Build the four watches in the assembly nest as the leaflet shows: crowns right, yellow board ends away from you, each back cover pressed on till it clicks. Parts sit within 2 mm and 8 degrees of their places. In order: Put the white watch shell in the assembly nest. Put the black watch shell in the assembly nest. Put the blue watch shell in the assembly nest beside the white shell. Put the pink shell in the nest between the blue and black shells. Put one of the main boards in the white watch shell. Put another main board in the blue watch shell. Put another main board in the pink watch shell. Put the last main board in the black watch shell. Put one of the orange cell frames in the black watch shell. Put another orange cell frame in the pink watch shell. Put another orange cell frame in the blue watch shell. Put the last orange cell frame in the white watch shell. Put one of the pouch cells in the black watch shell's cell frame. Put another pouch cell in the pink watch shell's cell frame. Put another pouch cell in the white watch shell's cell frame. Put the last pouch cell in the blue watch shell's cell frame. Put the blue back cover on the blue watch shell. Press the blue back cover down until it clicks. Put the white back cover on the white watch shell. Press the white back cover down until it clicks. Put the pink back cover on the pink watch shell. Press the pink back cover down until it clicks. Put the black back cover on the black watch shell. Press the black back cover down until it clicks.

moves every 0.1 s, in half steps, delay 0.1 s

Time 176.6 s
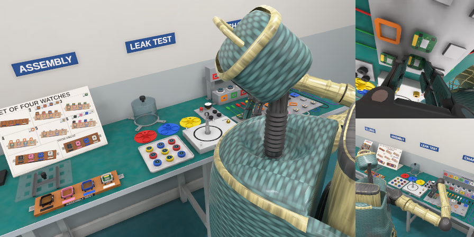C529 R574663527466592481547499412037e691637474

hold
R496502500500498500510
hold
hold
hold
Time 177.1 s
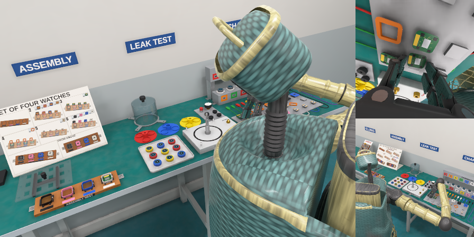C529 R573663527466592481548499412048e690637475

R501496498
R501490498
R499484497500502500500
R498480499
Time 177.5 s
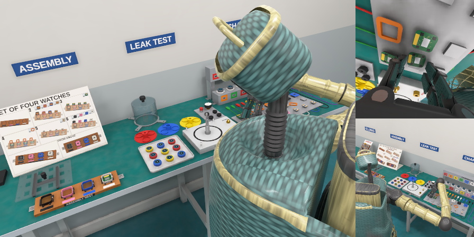C529 R574661527466592481547499412048e690637475

R498482499
hold
hold
hold
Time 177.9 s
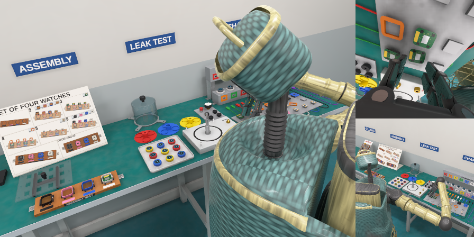C529 R574659527466592481547499412048e690637475

hold
hold
R497500501
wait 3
R499504497503492497500
